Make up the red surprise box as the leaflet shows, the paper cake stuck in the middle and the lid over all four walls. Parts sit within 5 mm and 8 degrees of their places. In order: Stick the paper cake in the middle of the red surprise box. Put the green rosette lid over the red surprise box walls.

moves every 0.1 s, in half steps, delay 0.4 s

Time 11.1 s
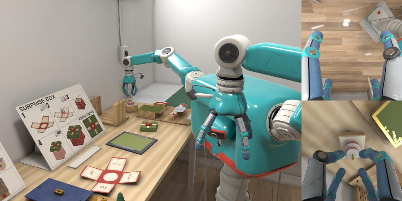C518 R462623655500600500460500408041t500473623i527500623m500527623r473500623e524554621 L542568389500600501463500593126t500573623i573500623m500427623r427500623e605530356

hold
hold
Rt500508500i491500500m500491500r509500500
Rt500511500i488500500m500488500r512500500
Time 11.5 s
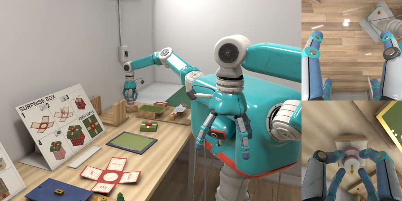C518 R462628655500600500460500408041t500473623i527500623m500527623r473500623e523555621 L542568389500600501463500593126t500573623i573500623m500427623r427500623e605530356

Rt500512500i487500500m500488500r513500500
Rt500505500i495500499m500495499r505500499
Rt500503498i494500496m500493496r507500496
Rt500506495i488500493m500487492r513500492
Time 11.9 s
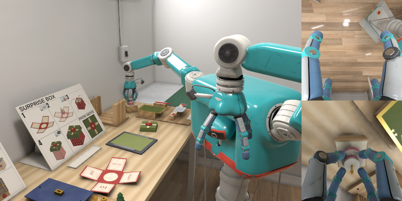C518 R462628655500600500460500408030t500478623i522500624m500522624r478500624e523555621 L542568389500600501463500593126t500573623i573500623m500427623r427500623e605530356

Rt500508494i486500492m500485492r515500492
hold
R504484498t500508496m500487494r513500494
R510456494
